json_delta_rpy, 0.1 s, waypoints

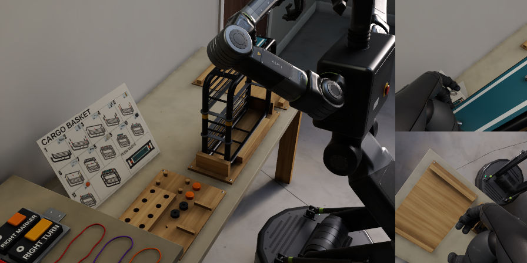R 431 -348 392, 79 8 -61, -61 -6 -79, 41, tips 15 19 124, 24 75 125, 6 75 125, -10 40 66, -21 39 60. L 389 89 437, 0 3 -100, -100 -10 0, 61, tips 15 5 124, 15 -98 126, 6 -43 74, -10 -40 66, -21 -39 60. Base. Camera -310 1408 1180, 44 -67 -60, -83 -55 0

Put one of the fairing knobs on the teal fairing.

{"right": {"position": {"x": 0.1, "y": -0.4, "z": -0.2}, "rotation": {"roll": -0.1, "pitch": 0.6, "yaw": -0.2}, "grip": 0.45, "thumb": {"thumb_x": -0.3, "thumb_y": -0.6, "thumb_z": 0.4}, "index": {"index_x": 0.0, "index_y": 0.3, "index_z": 0.8}, "middle": {"middle_x": -0.1, "middle_y": 0.5, "middle_z": -0.1}, "ring": {"ring_x": 0.0, "ring_y": 0.1, "ring_z": -0.3}, "little": {"little_x": 0.2, "little_y": 0.0, "little_z": 0.0}}, "left": {"position": {"x": -2.9, "y": 32.0, "z": -0.9}, "rotation": {"roll": 0.0, "pitch": 0.0, "yaw": 0.1}, "grip": 0.49, "thumb": {"thumb_x": 0.0, "thumb_y": -10.9, "thumb_z": 0.0}, "index": {"index_x": 0.0, "index_y": 9.8, "index_z": 0.0}, "middle": {"middle_x": 0.0, "middle_y": 0.0, "middle_z": 0.1}, "ring": {"ring_x": -0.1, "ring_y": -0.4, "ring_z": -0.3}, "little": {"little_x": 0.0, "little_y": -0.4, "little_z": -0.3}}, "base": {"forward": -0.2, "left": 0.0, "turn_left": 0.0}}
